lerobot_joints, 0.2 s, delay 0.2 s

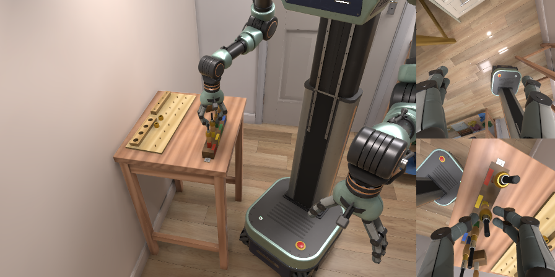R joints -25 11 112 9 -85 39, 288 -287 112, 3 -2 -100, 82 -56 4, 25, tips 0 -21 145, 12 21 147, -12 20 147. L joints 22 15 86 15 -108 89, 524 335 253, 0 0 -100, 0 -100 0, 126, tips 0 75 145, 12 -74 147, -12 -74 147. Torso joints 922. Base. Camera 972 410 850, -52 -56 -65, -69 72 -6
{"right_j1.pos": -24.7, "right_j2.pos": 11.2, "right_j3.pos": 112.0, "right_j4.pos": 8.7, "right_j5.pos": -85.0, "right_j6.pos": 38.6, "right_grip.pos": 19, "right_thumb_x.pos": 0.0, "right_thumb_y.pos": -21.2, "right_thumb_z.pos": 145.4, "right_index_x.pos": 11.5, "right_index_y.pos": 20.7, "right_index_z.pos": 146.6, "right_middle_x.pos": -11.5, "right_middle_y.pos": 20.2, "right_middle_z.pos": 146.7, "left_j1.pos": 22.1, "left_j2.pos": 15.2, "left_j3.pos": 86.1, "left_j4.pos": 14.9, "left_j5.pos": -108.4, "left_j6.pos": 88.9, "left_grip.pos": 100, "left_thumb_x.pos": 0.0, "left_thumb_y.pos": 75.1, "left_thumb_z.pos": 145.4, "left_index_x.pos": 11.5, "left_index_y.pos": -74.1, "left_index_z.pos": 146.5, "left_middle_x.pos": -11.5, "left_middle_y.pos": -74.1, "left_middle_z.pos": 146.5, "t1.pos": 922.2, "forward.pos": 0.0, "left.pos": 0.0, "turn_left.pos": 0.0}

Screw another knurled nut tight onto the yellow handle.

{"right_j1.pos": -24.7, "right_j2.pos": 13.4, "right_j3.pos": 111.6, "right_j4.pos": 12.7, "right_j5.pos": -84.2, "right_j6.pos": -14.3, "right_grip.pos": 19, "right_thumb_x.pos": 0.0, "right_thumb_y.pos": -20.5, "right_thumb_z.pos": 145.3, "right_index_x.pos": 11.5, "right_index_y.pos": 20.9, "right_index_z.pos": 146.6, "right_middle_x.pos": -11.5, "right_middle_y.pos": 19.5, "right_middle_z.pos": 146.6, "left_j1.pos": 22.1, "left_j2.pos": 15.2, "left_j3.pos": 86.1, "left_j4.pos": 14.9, "left_j5.pos": -108.4, "left_j6.pos": 88.9, "left_grip.pos": 100, "left_thumb_x.pos": 0.0, "left_thumb_y.pos": 75.2, "left_thumb_z.pos": 145.4, "left_index_x.pos": 11.5, "left_index_y.pos": -74.1, "left_index_z.pos": 146.5, "left_middle_x.pos": -11.5, "left_middle_y.pos": -74.1, "left_middle_z.pos": 146.5, "t1.pos": 922.2, "forward.pos": 0.0, "left.pos": -0.1, "turn_left.pos": 0.0}
